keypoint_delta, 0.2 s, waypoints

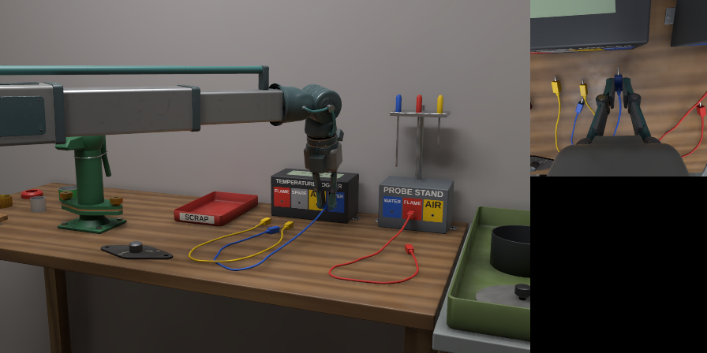R 133 334 1319, 10 97 24, 92 0 -40, 12. Base. Camera 400, 0 21 98, 100 1 0

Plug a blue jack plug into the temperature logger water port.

R509511514511500495489500505 B500500500
